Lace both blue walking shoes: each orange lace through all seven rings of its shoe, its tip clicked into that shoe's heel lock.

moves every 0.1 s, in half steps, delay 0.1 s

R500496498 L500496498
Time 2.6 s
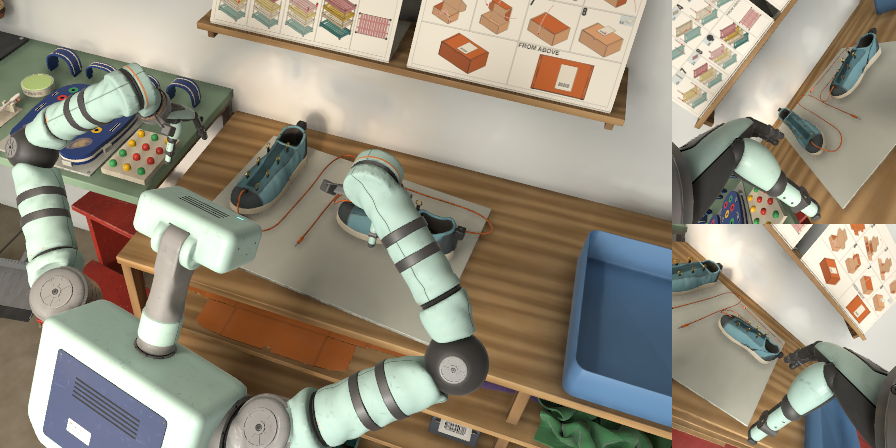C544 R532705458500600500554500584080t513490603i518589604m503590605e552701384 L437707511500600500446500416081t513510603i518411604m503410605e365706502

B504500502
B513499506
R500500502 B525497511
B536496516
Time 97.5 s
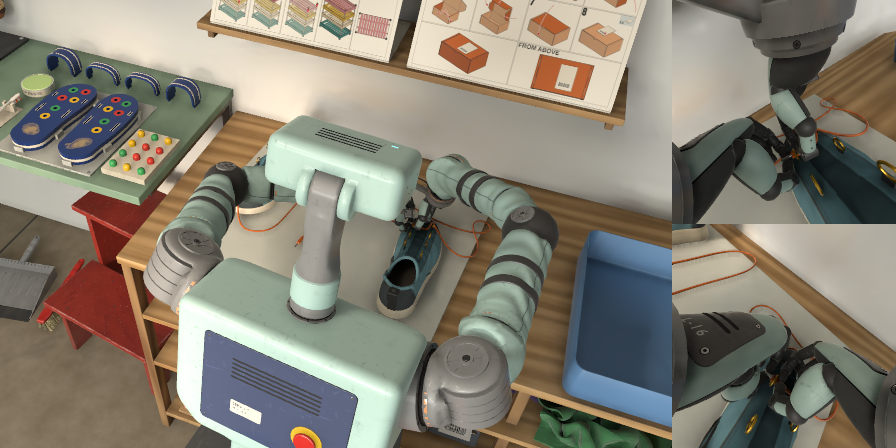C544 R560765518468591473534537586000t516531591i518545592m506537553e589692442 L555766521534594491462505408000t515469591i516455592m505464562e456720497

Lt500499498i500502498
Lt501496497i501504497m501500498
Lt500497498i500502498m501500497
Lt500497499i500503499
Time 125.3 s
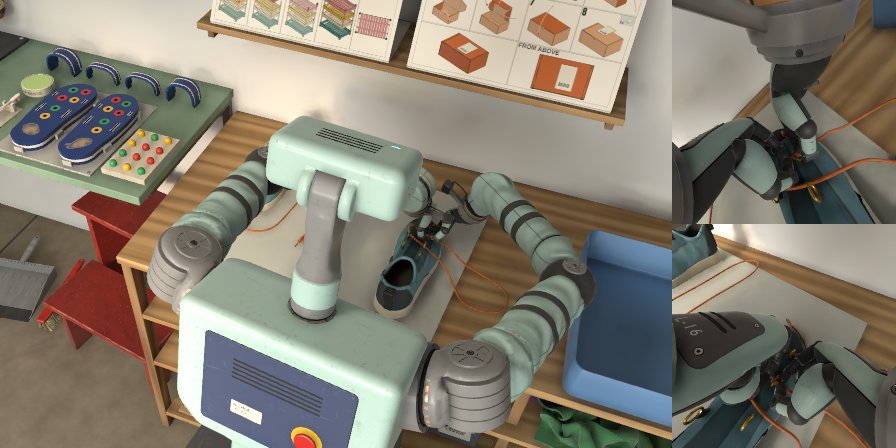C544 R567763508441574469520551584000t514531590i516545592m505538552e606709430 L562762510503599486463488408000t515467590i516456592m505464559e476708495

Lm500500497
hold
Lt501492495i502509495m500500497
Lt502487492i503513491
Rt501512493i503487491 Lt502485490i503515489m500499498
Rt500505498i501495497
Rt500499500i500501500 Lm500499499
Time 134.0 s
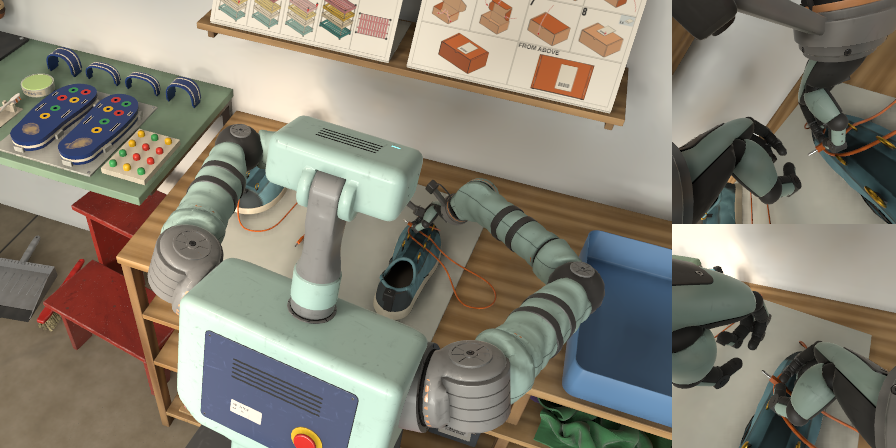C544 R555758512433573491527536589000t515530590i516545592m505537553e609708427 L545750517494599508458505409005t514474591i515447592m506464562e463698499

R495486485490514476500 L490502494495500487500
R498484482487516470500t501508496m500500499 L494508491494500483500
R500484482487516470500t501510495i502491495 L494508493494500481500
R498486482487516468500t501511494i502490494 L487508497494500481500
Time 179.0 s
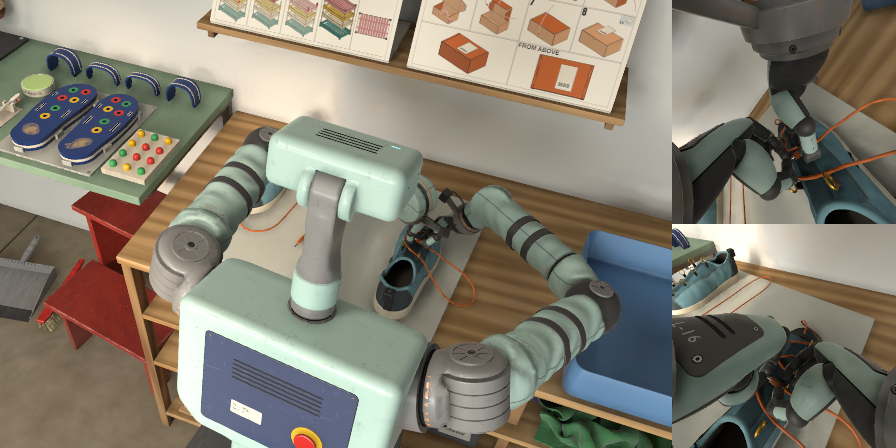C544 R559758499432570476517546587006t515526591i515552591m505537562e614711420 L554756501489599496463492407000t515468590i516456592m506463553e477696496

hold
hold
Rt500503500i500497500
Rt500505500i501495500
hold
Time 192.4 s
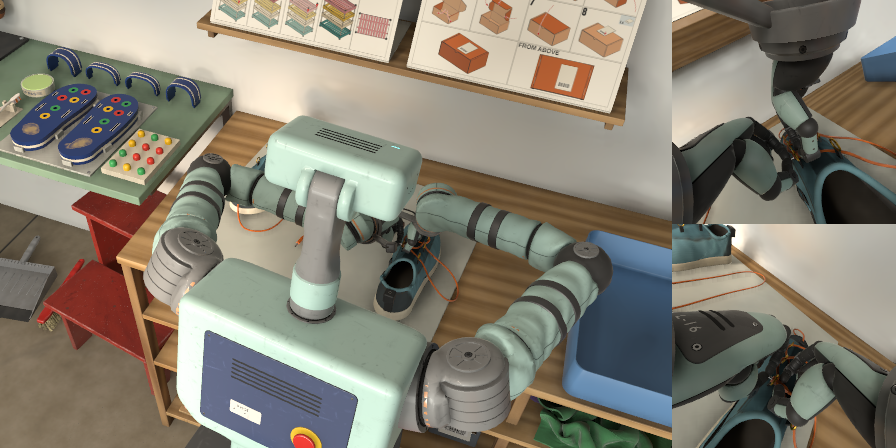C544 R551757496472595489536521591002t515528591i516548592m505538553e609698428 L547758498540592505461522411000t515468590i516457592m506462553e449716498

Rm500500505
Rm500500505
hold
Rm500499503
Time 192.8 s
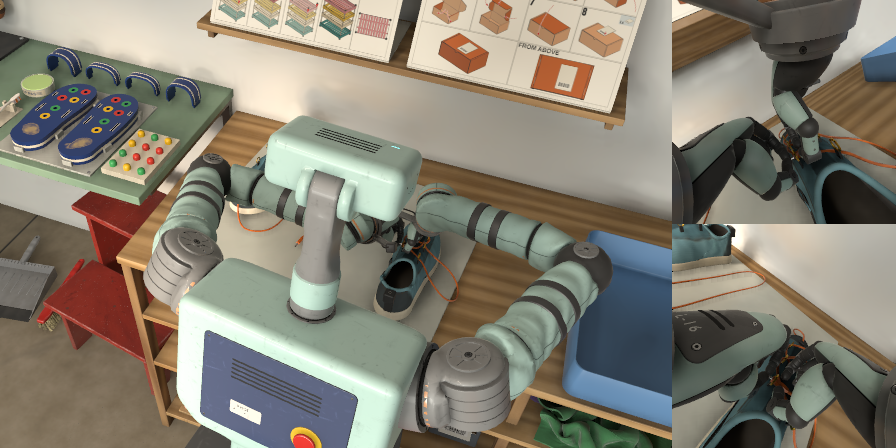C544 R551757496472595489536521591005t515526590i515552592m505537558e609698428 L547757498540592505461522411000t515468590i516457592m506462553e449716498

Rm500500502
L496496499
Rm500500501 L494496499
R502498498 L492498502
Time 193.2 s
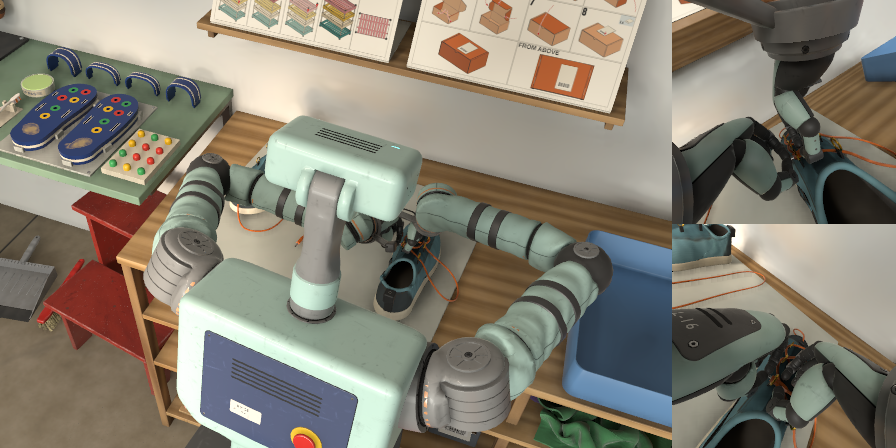C544 R551757496472595489536521591005t515526590i515552592m505537562e609698428 L546757499540592506461522411000t515468590i516457592m506462553e449716498

R503496497 L490498502
R505494495 L488496503
R509492494 L488496503
R511488495 L488496503
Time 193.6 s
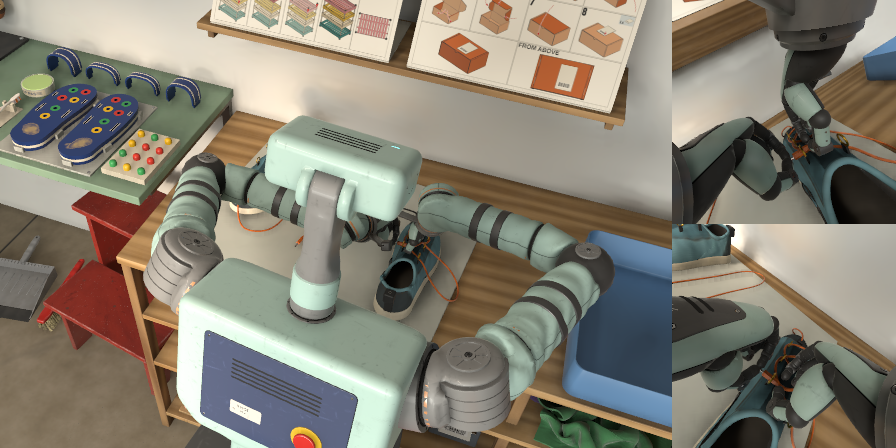C544 R552757495472595489536521591005t515526590i515552592m505536562e609697427 L544757499540592505461522411000t515468590i516457592m506462553e446716498

R513486495 L490496502
R515486495
R511488495 L496498499
R505492497
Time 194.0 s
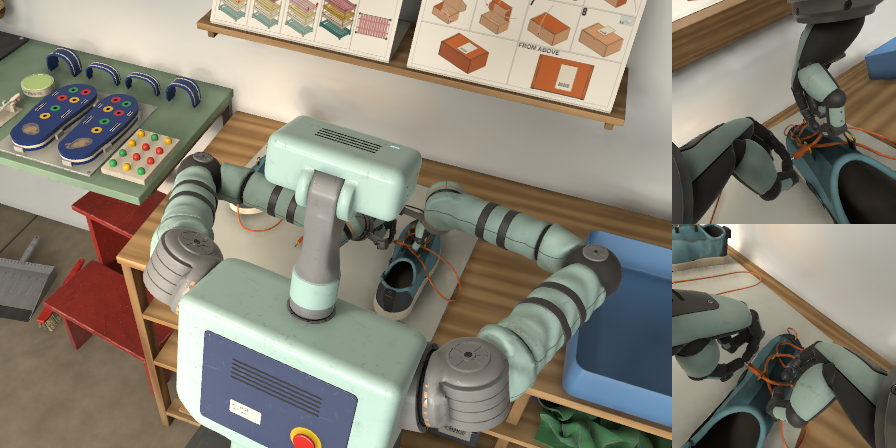C544 R555755495472595489536521591005t515526590i515552592m505536562e611696425 L542757500540592505461522411000t515468590i516457592m506462553e444715498

L498496498
R500496498
hold
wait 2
R482496504499504496500
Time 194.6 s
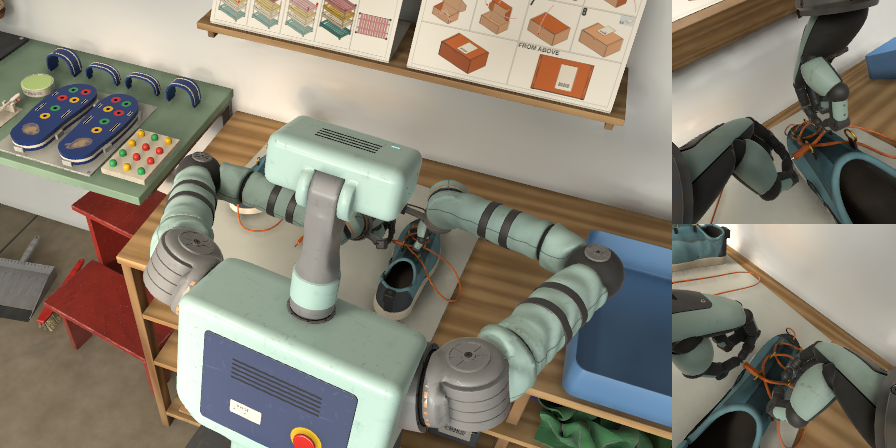C544 R556754495472595489536521591005t515526590i515552592m505536562e612696425 L542757500540592505461522411000t515468590i516457592m506462553e444715498

R468496511498506492500
R466498512498508492500
R467500509498508492500
R479506505
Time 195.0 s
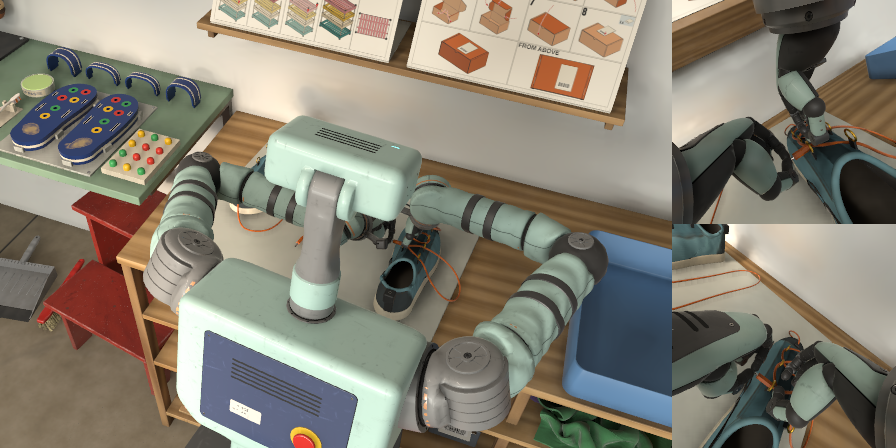C544 R550754497476596489541521589005t515526590i515552592m505536562e606694430 L542757500540592505461522411000t515468590i516457592m506462553e444715498

R488508501
R491510498500500500500
R493510497
R495506497
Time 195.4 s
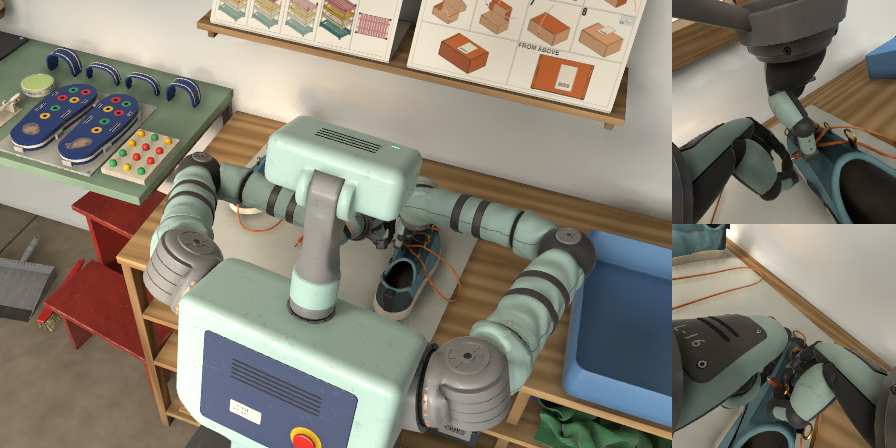C544 R547757498477597488542521588005t515526590i515552592m505536562e603695433 L542757500540592505461522411000t515468590i516457592m506462553e444715498

hold
hold
Rt500502500i501497500
Rt500505500i501495500
hold
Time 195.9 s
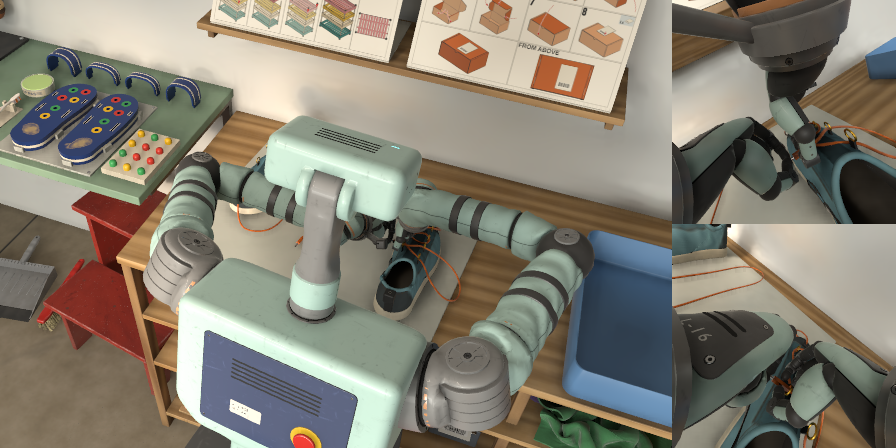C544 R546758498477597489542521588004t515527590i515551592m505536562e602696434 L542757500540592505461522411000t515468590i516457592m506462553e444715498

Ri500495500
Rt499498500i500495500
Rt500499499i500499499
Rt500503498i500498498m500500499
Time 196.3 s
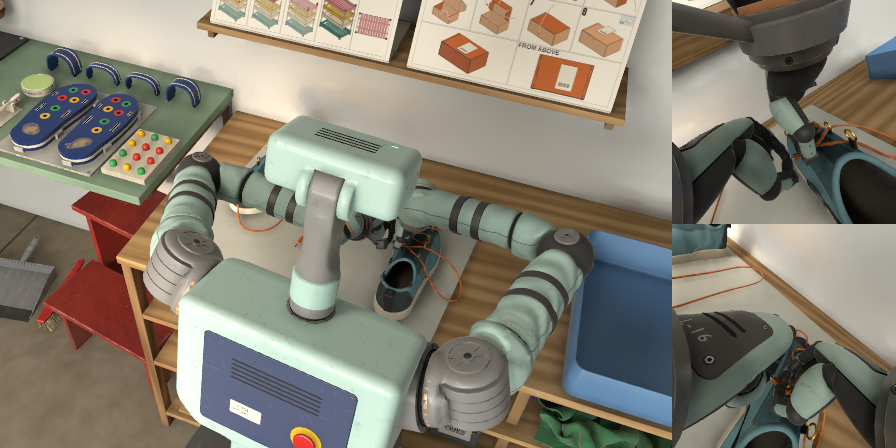C544 R547758498477597489542521588000t515529591i516546592m505536562e602696433 L542757500540592505461522411000t515468590i516457592m506462553e444715498

Ri501498498m500500498
Ri500497499m500500497
Rt501504499i501496498
Rt501505498m500500497
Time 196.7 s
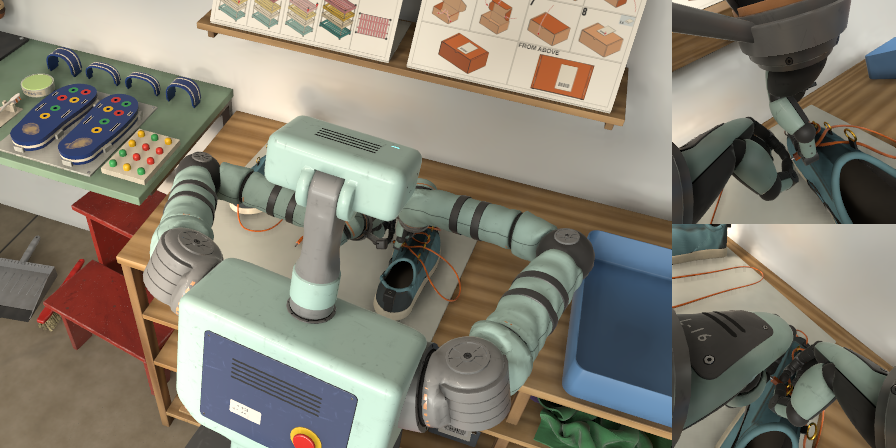C544 R546758498477597489542521588000t515530590i516546591m506536560e602696433 L542757500540592505461522411000t515468590i516457592m506462553e444715498

Rt501506498i501495497
Ri501494497m500500497
Rt500507497i501493497
Ri501492496m500500498 Lt501494497i501505497
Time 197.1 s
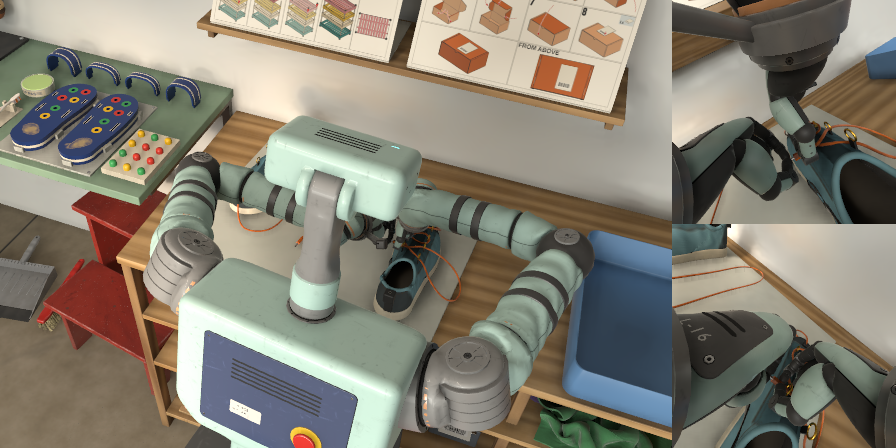C544 R547758498477597489542521588000t515530590i516546591m506537557e602696433 L542757500540592505461522411000t515468590i516457592m506462553e444715498

Rt501509496m500501499 Lt500498499i500502499
Rt501509495i502491495 Lt500501500i500499500
Rt501510495 Lt500502500
Rt501510494i502490494 Lt500503500i500498500
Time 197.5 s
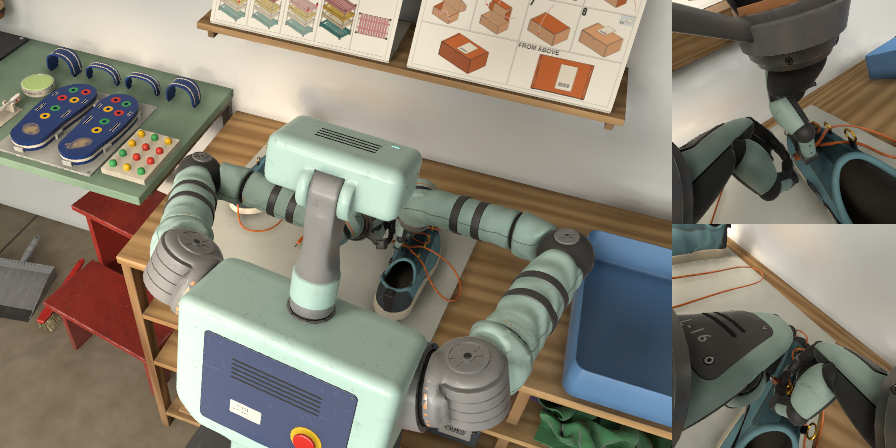C544 R547758498477597489542521588000t515531591i516545592m506537555e602696433 L542757500540592505461522411000t515468590i516456592m506462553e444715498

Rt501511494 Lt500504500i499494500m500500501
Ri502489493 Lt500505500i499492500m500501505
Rt502512493 Lt500503500m500500505
Lm500500505
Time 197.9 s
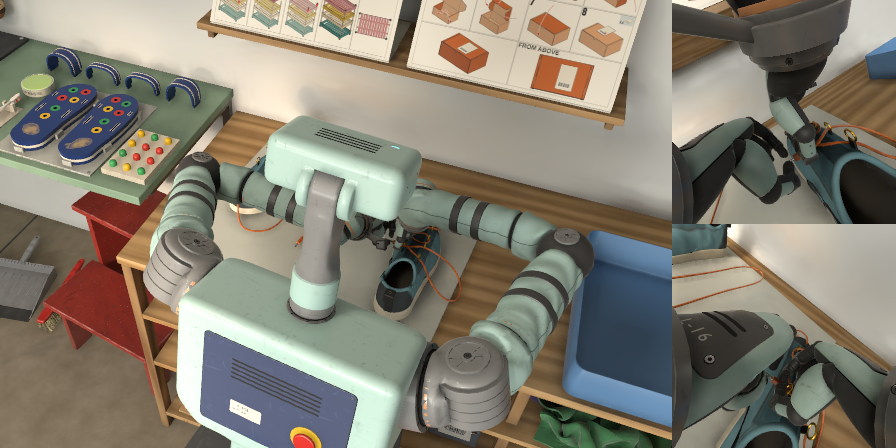C544 R546758498477597489542521588000t515531591i516545592m506537555e602696433 L542757500540592505461522411004t515473590i515450592m506463556e444715498

Rt502513492i502488491m500500499 Lm500500505
hold
Rt501515491i502487491 L496492499
L490486500
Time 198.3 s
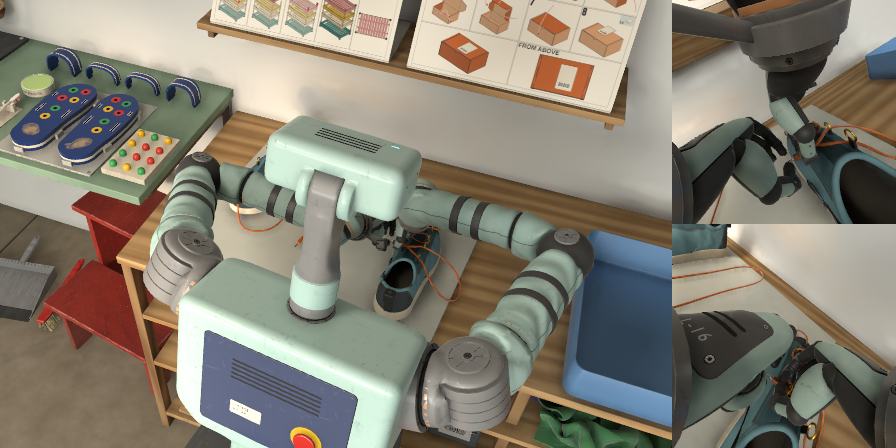C544 R546758498477597489542521588000t515531591i516545592m506537554e602696433 L542757500540592505461522411006t515474590i515448592m506463561e444715498

R496496499t502516490i503486490m500500499 L482484502e484482502
R492498502 L476484503
R484498504 L468484505
R478496503 L461486509
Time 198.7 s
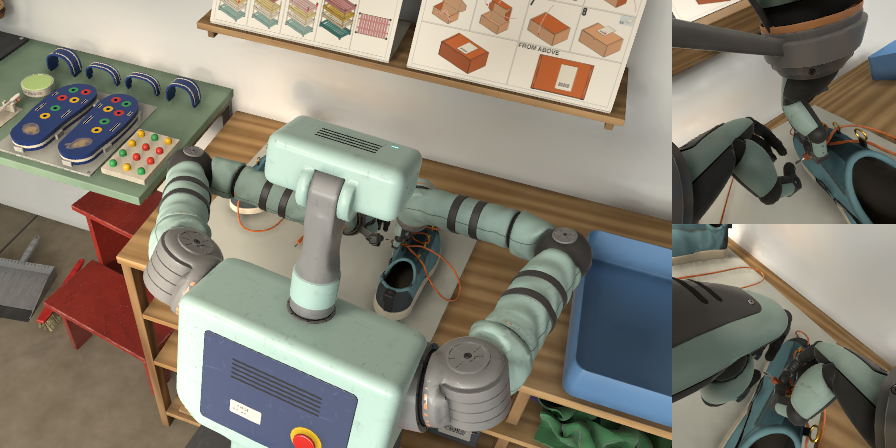C544 R545758498477597488542521588000t515531591i516545592m506537554e602696434 L538754501540591506461523411006t515474590i515448592m506463562e440712499

R478496501 L461488507
R481496498 L466490504
R485496497 L469490501
R485496497 L472492502
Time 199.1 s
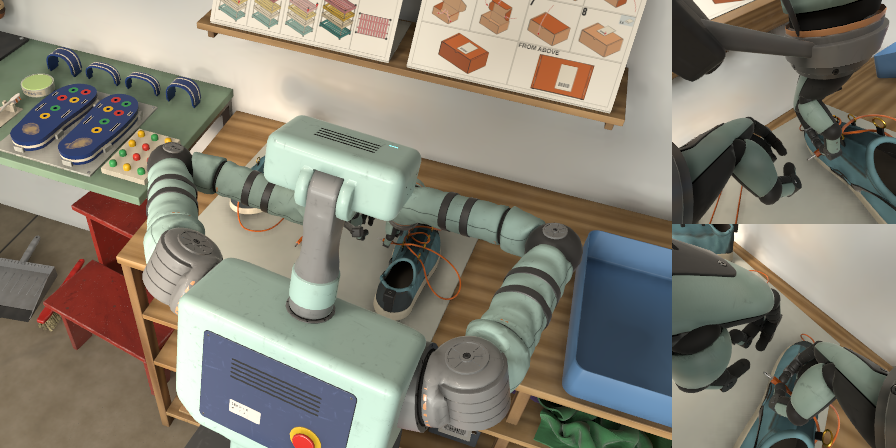C544 R541758499477597488542521588000t515531591i516545592m506537553e599696436 L529752503540591506461522411006t515474590i515448592m506463562e431709497

R483496498 L472492502
R481492498500500502500 L470490503
R483478498505500511500 L470484505492500502500e474468492
R487464499509500523500 L474474504482500504500
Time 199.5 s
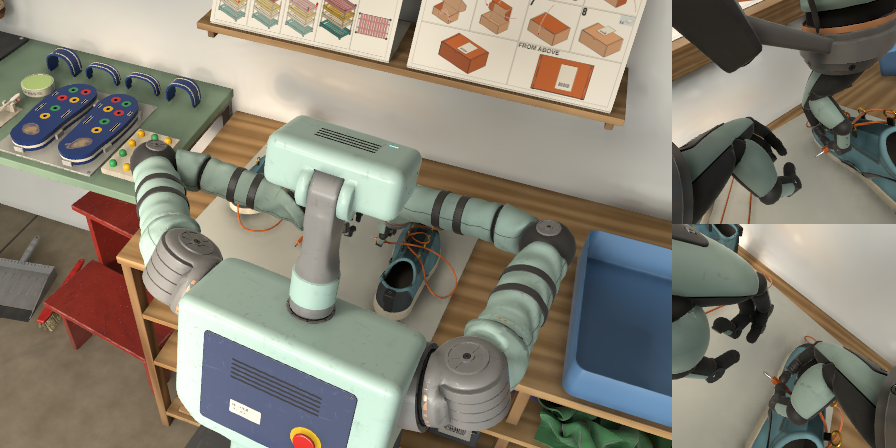C544 R537757499475596489542521588000t515531591i516545592m506537553e596695438 L523751504540592505461521410006t515474590i515448592m506463562e424707495

R490456500513498530500 L484464500477500507500
R489454498513498532500 L491462496477500507500
R487444499516500533500 L501470494480500504500
R487436499516500533500 L506478492486500503500
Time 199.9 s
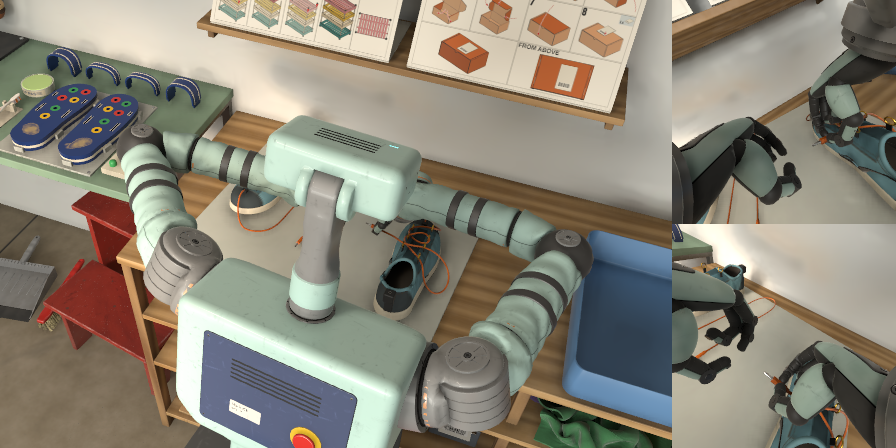C544 R533747500455589498537521591000t515531591i516545592m506537553e602696434 L519744504536593490461505408006t515474590i515448592m506463562e420697494

R488424494515502531500 L507486494
R493414489517504531500 L503494495498500500500
R503414485519502531500
R512420481517502531500 L500496498
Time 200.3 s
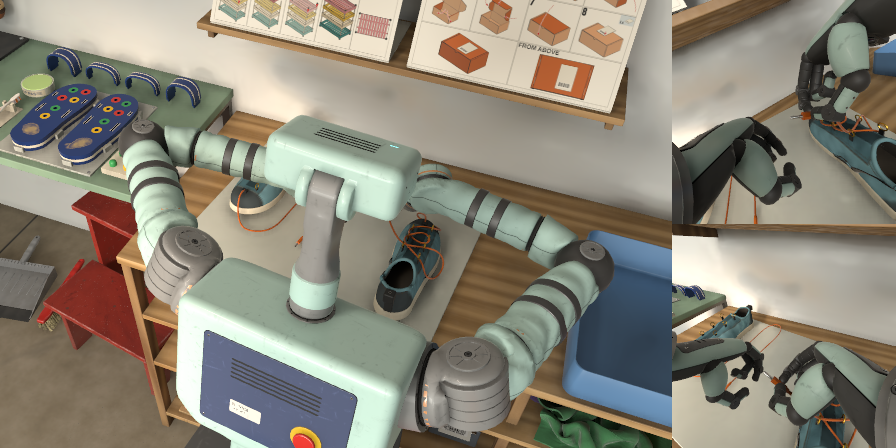C544 R531729499435576510534517593000t515531591i516545592m506537553e609696428 L520743503535592485461500408006t515474590i515448592m506463562e421694494

R526420478515500529500
R539414473512500526500
R547414465509500521500
R550418458508502517500
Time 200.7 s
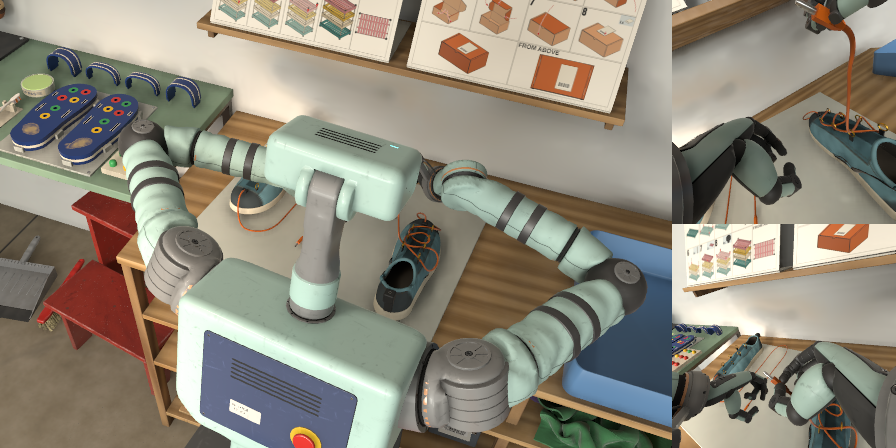C544 R537711494422560518532513594000t515531591i516545592m506537553e618695417 L520743503535592485460500408006t515474590i515448592m506463562e421694494

R553424453509506512500
R556428448510508508500
R555432443509510504500
R554438441508512500500
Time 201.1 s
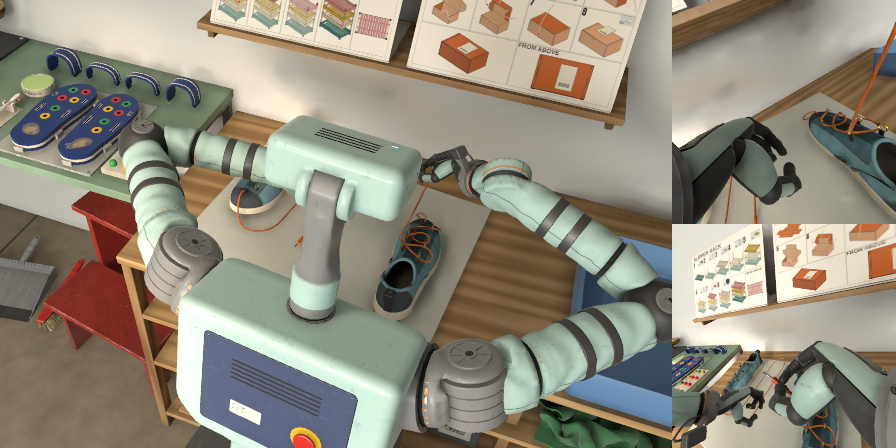C544 R549694484418552526535509593000t515531591i516545592m506537553e626689401 L520743503535592485460500408006t515474590i515448592m506463562e421694494

R548444448506510501500
R538454459506508501500
R526466472
R516478482502502500500
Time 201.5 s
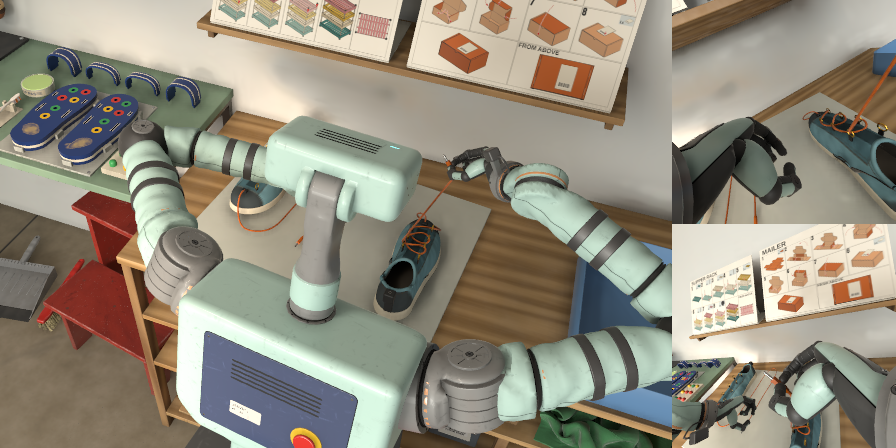C544 R559684474421550535542504590000t515531591i516545592m506537553e629682383 L520743503535592485460500408006t515474590i515448592m506463562e421694494

R508488490
hold
R500496498
hold
hold
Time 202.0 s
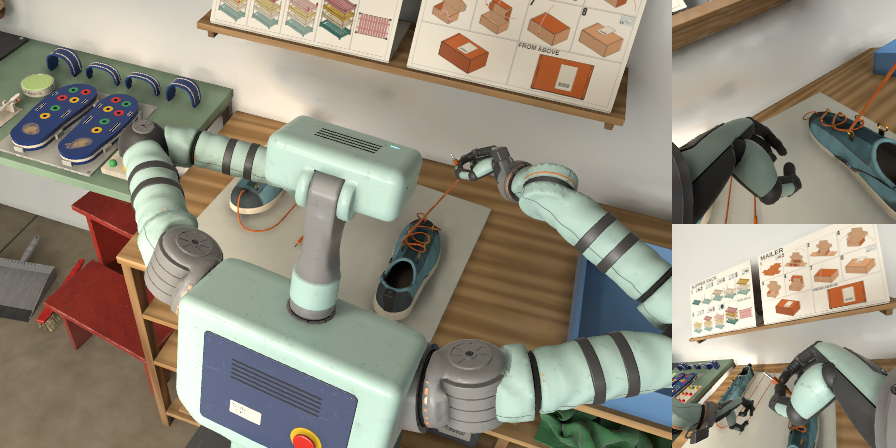C544 R561682472421550536543504590000t515531591i516545592m506537553e629681379 L520743503535593485461500408006t515474590i515448592m506463562e421694494

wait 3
R497498497 L498498498
hold
R498496498
hold
hold
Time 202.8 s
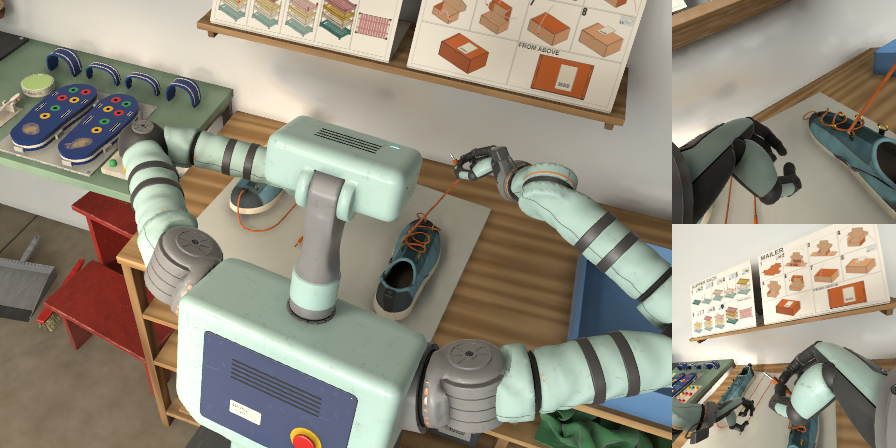C544 R561682472421550536543504590000t515531591i516545592m506537553e629681379 L520743503535593485460500408006t515474590i515448592m506463562e421694494

hold
R511510485500502500500
R524528472
R538546459495496505500
R544562451487490507500
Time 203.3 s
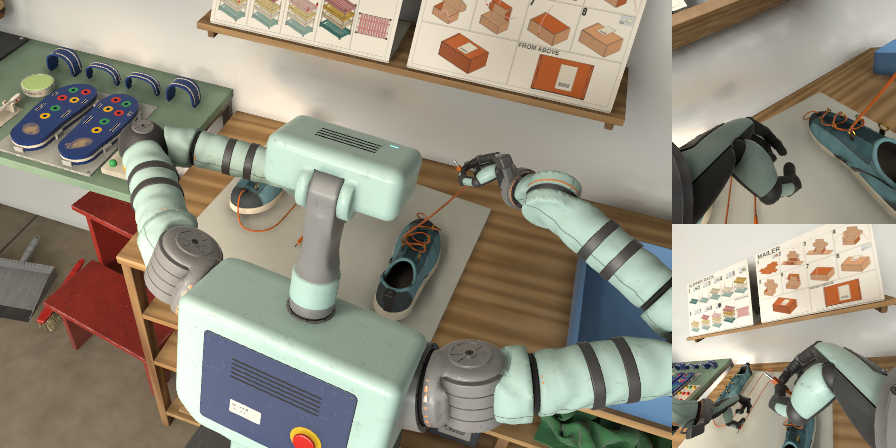C544 R563685470421550536544504590000t515531591i516545592m506537553e629681373 L520743503535592485460500408006t515474590i515448592m506463562e421694494

R544570451479486499500
R539568456475484489500
R527562465475486479500
R517556474477488470500
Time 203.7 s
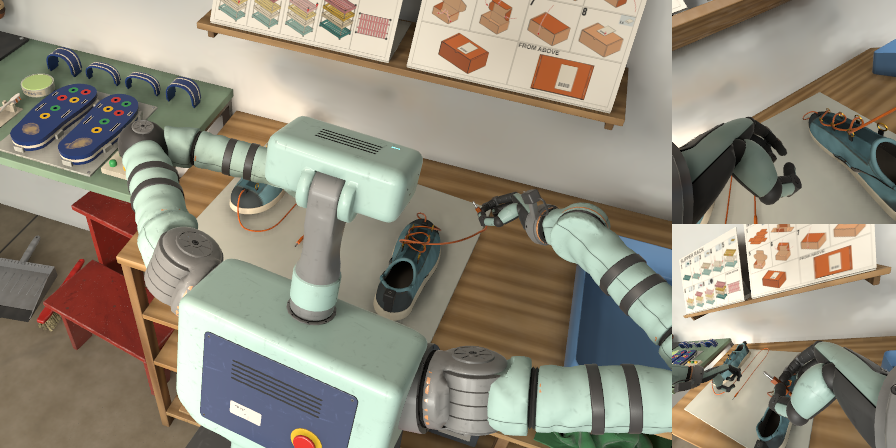C544 R573700459419554522536516592000t515531591i516545592m506537553e627680359 L520743503535593485460500408006t515474590i515448592m506463562e421694494

R510558481478492468500
R506566488479494470500 L501498496500500502500
R500582502485498477500 L514500491503500505500
R498596519491500486500 L529506485506502507500
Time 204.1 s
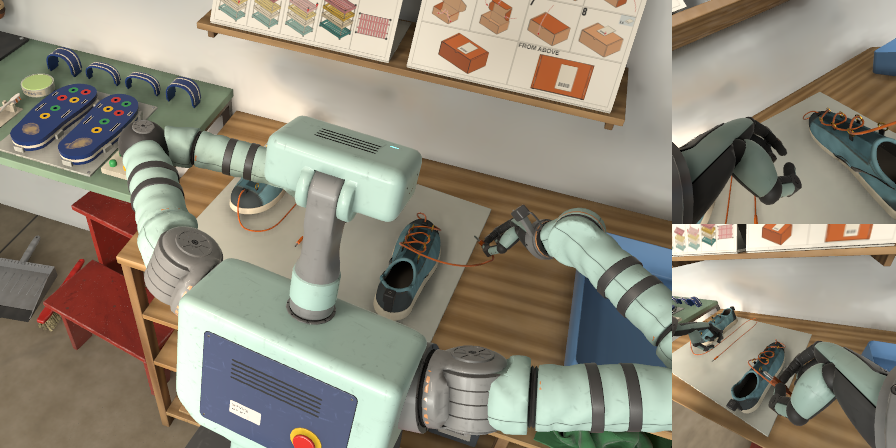C544 R576715454431573506534524591000t515531591i516545592m506537553e628682362 L520743503534593485461500408006t515474590i515448592m506463562e421694495

R492596539492500494500 L543510480507502511500
R485590553491498498500e508562582 L550512476507500513500
R477584563490494490500 L554512476509500512500
R470576566488492482500 L552512474509502512500
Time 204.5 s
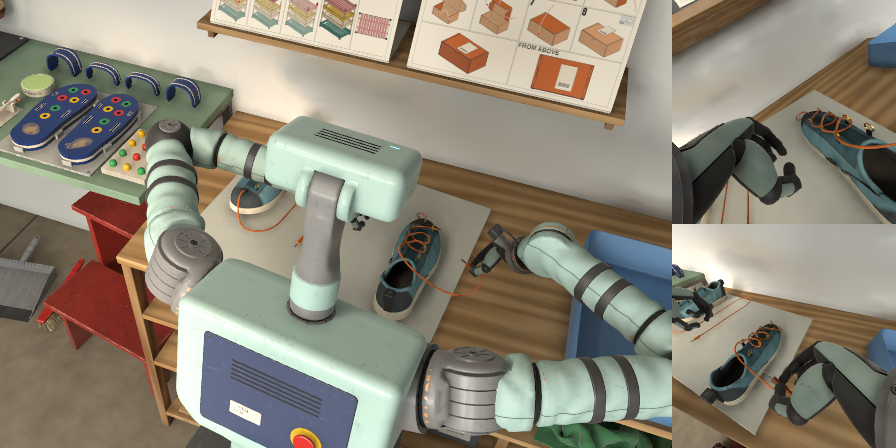C544 R575737462436577500534529589000t515531591i516545592m506537553e631694376 L529745500527596490460501408006t515474590i515448592m506463562e434696499

R467564561490494484500 L550512475509502512500
R467552553493496487500 L550510475509500512500
R471538543496496493500 L549510473509500512500
R475526534498496498500 L546510475508500510500
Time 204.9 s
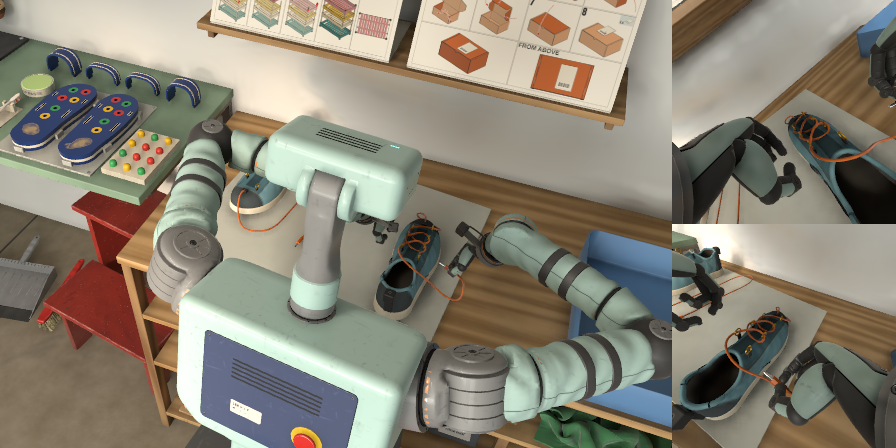C544 R569753476445583489533534588000t515531591i516545592m506537553e628705397 L540749494517598496459503409006t515474590i515448592m506463562e453697500

R480518529498496502500 L535508482506502507500
R481512525498496502500 L522502489505502505500
R479506517498498502500 L509500494
R480502511 L501498496
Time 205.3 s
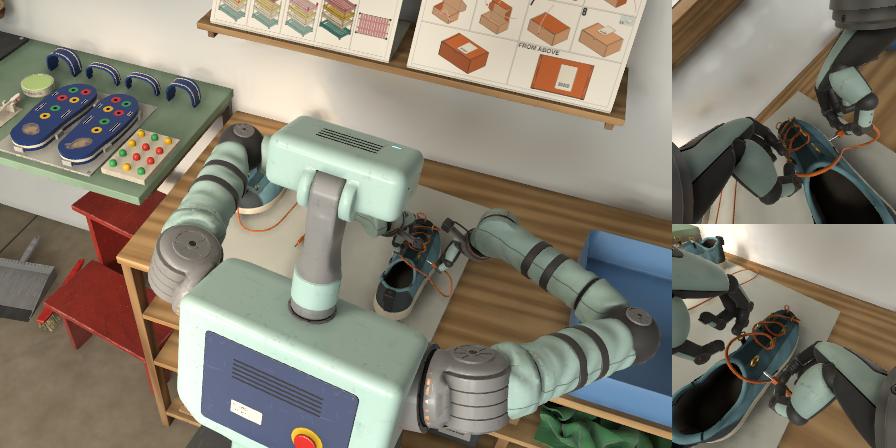C544 R565758482444582485529536589000t515531591i516545592m506537553e624709406 L548751491510599501458505409006t515474590i515448592m506463562e466697499

R487498505
hold
R498496498
hold
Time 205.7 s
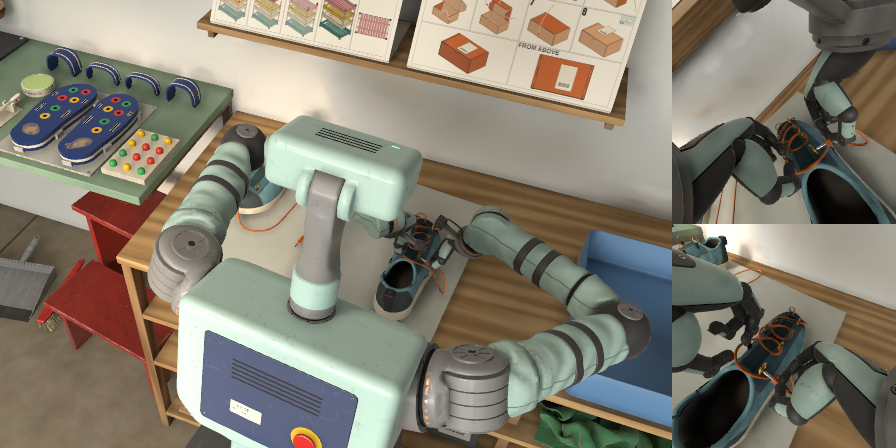C544 R562759484444581485529536589000t515531591i516545592m506537553e622710408 L549751490510599501458505410006t515474590i515448592m506463562e466697499

hold
hold
hold
R498494502499496496500 L502498498
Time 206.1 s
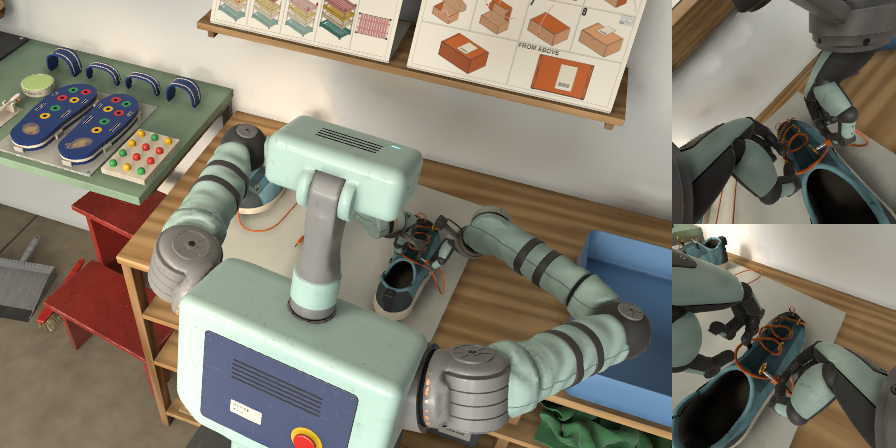C544 R562759484444581485529536589000t515531591i516545592m506537553e622710408 L549751490510599501458505410006t515474590i515448592m506463562e466697499

R497492505499492494500 L505498497500498500500
R491492506 L508500498
R487494505 L506500499
R488494503 L505498497
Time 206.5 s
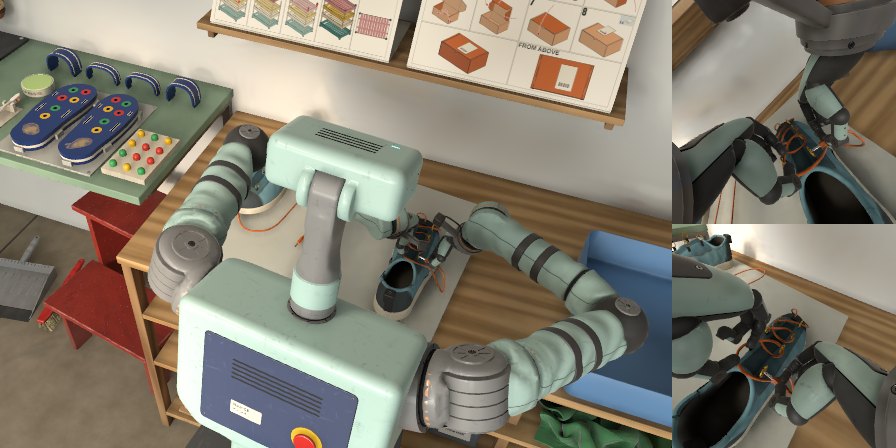C544 R562758485446583483527536589000t515531591i516545592m506537553e621710410 L550752490510599501459505409006t515474590i515448592m506463562e468698498

R490494502 L505496495500498500500
hold
R496496499 L500498498
hold
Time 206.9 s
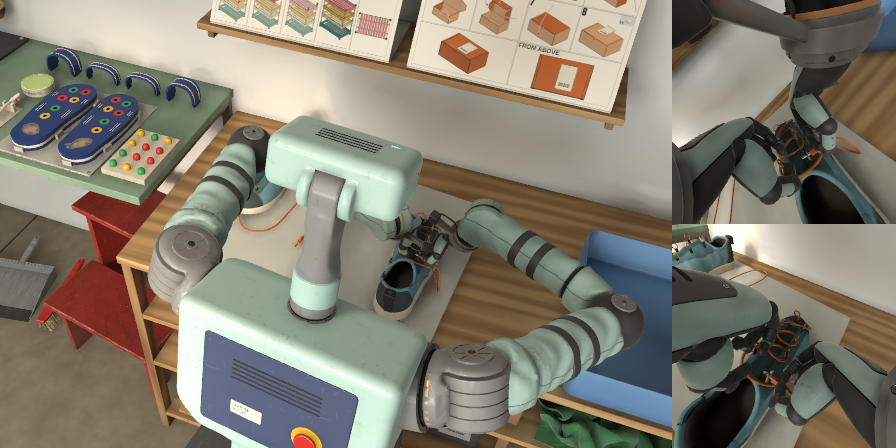C544 R560758486446583483527536589000t515531591i516545592m506537553e620709412 L551752490510599501459505409006t515474591i515448592m506463562e469698498

hold
Rt502517489i503486491m500500499
hold
L500496498
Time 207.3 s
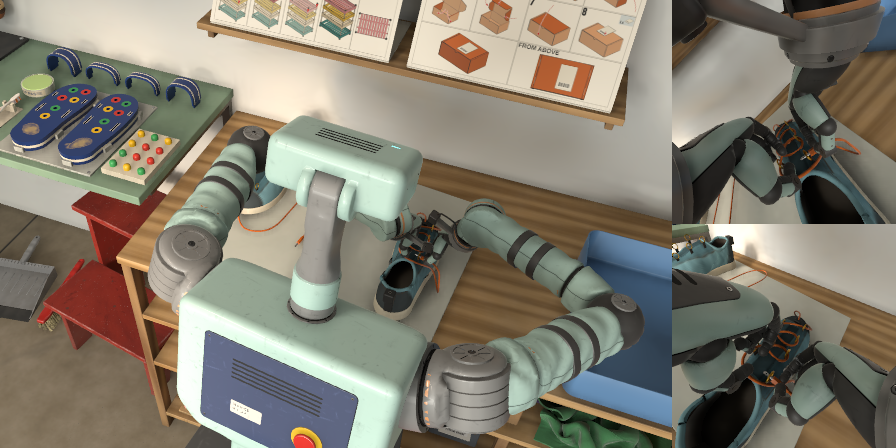C544 R560757486446583483527536589000t515531591i516545592m506537553e620709412 L551752490510599501459505409006t515474590i515448592m506463562e469698498

hold
hold
hold
hold
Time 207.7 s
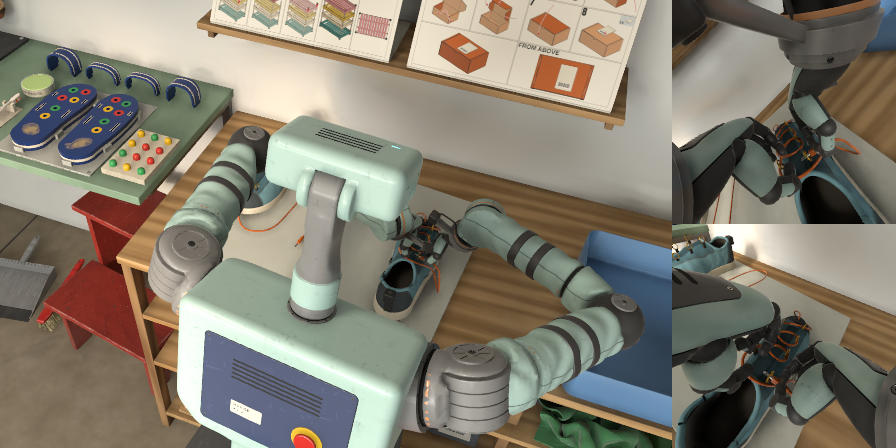C544 R560757486446583483527536589000t515531591i516545592m506537553e620709412 L552752490510599501459505409006t515474591i515448592m506463562e470698498

hold
hold
hold
hold
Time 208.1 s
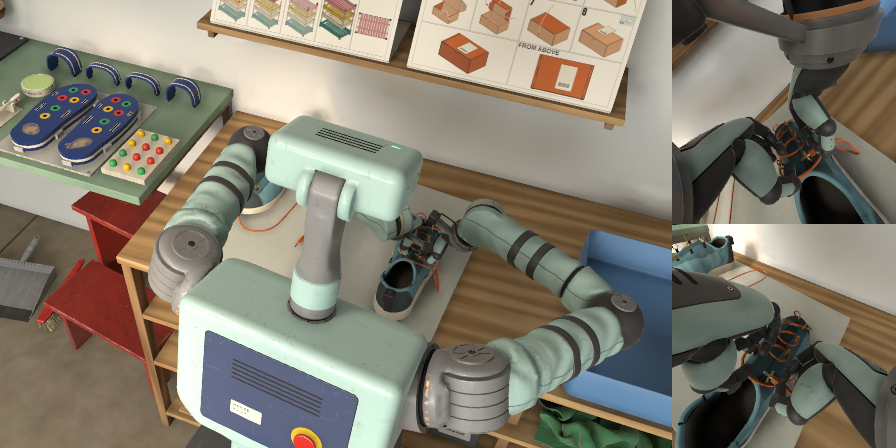C544 R560757486446583483527536589000t515531590i516545592m506537553e620709412 L552752490510599501459505409006t515474590i515448592m506463562e470698498

hold
hold
R496496499502498500500 L500502498
R494494499 L503506497
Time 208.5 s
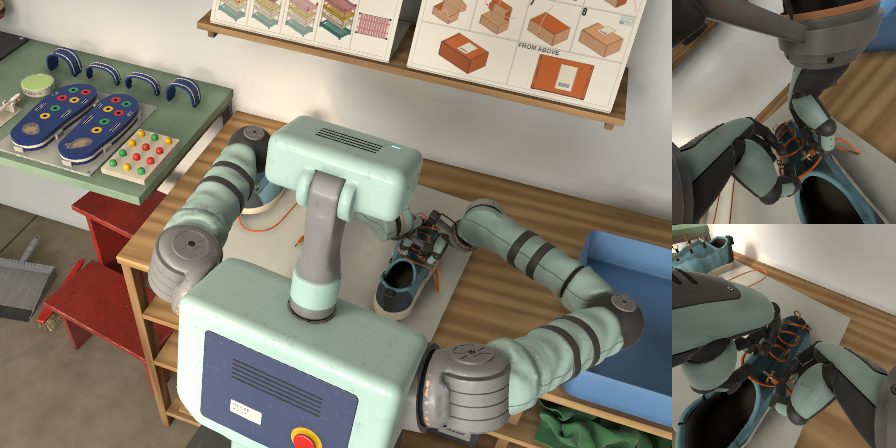C544 R560757486446583483527536589000t515531590i516545592m506537553e620709412 L552752490510599501459505409006t515474590i515448592m506463562e470698498

R494494501 L505508497
R494494501 L505510495
R492496502 L503508495
R492496500 L502504498
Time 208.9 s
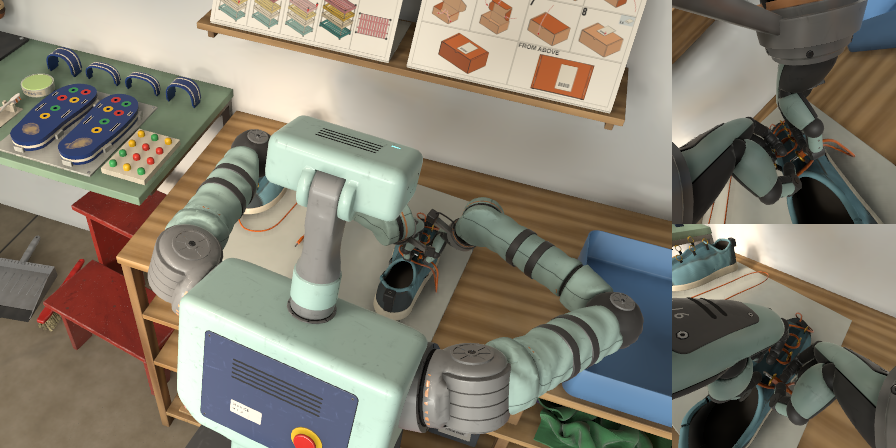C544 R559757487447583483526535590000t515531590i516545593m506537553e620709412 L553755489510599501459505409006t515474591i515448592m506463562e471699497

L500502498
hold
hold
hold
hold
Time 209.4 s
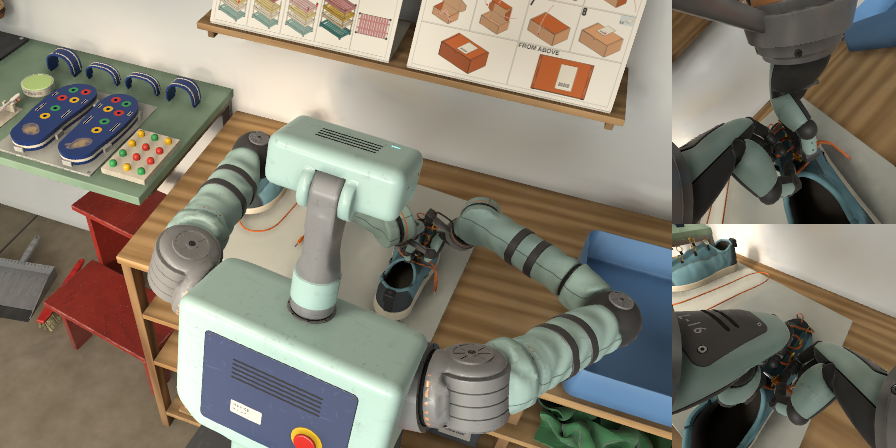C544 R558757487447583483526535590000t515532590i516545593m506537553e620709413 L553756489510599501459505409006t515474591i515448592m506463562e472700497

Lt500497500i500503500
Rt502515490i503485489 Lt500495500i501505500
Lt500495500i501505500
Li501505500
Lt500497500i500505500
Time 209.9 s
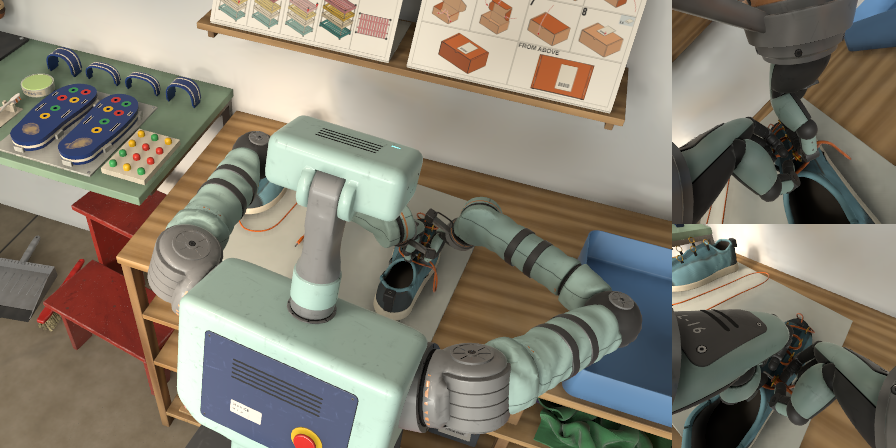C544 R558757487447583483526535590000t515532590i516545593m506537553e620709413 L553756489510599501459505409000t515470591i516452592m506463562e472700497

Li500505499
Lt500500499i500501499
R498496498 Lt500499498i500502498m500500499
Lm500500497
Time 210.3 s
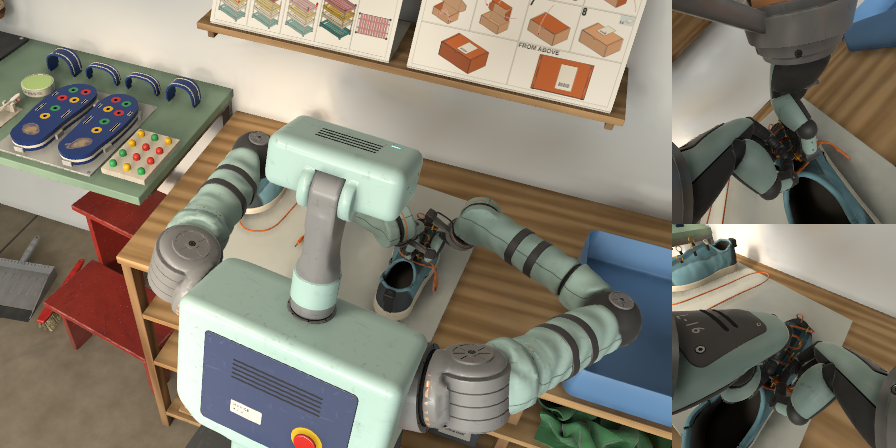C544 R558757487447583483526535590000t515532590i516545593m506537553e620709413 L553756489510599501459505409000t515468591i516456592m506463562e472700497

Lt501496498i501504498
Lm500500497
Lt500497499i500503499m500500497
hold
Lm500500497
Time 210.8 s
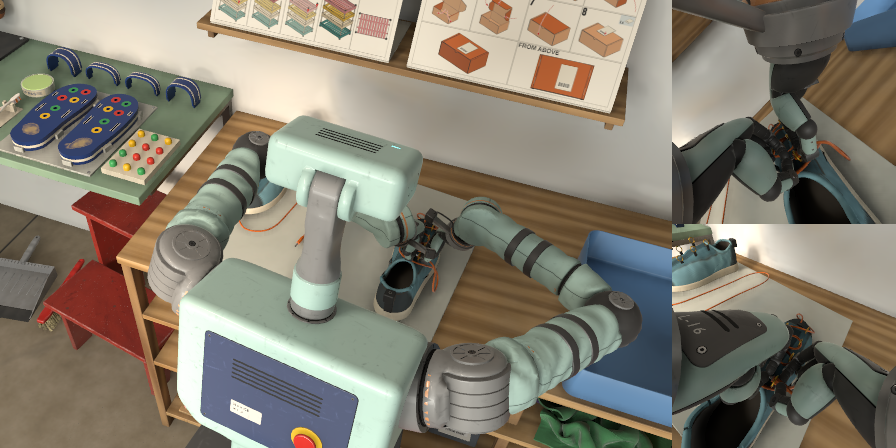C544 R558757487447583483526535590000t515532590i516545593m506537553e620709413 L553756489510599501459505409000t515468590i516457591m506463557e472700497

hold
Lt501496498i501503498
Lt501494497i501505496m500500499
Rt502512493i502487491 Lt501493497i501506496m500500499
Rt501505498i501495497 Lm500499498
Rt500499500i500501500
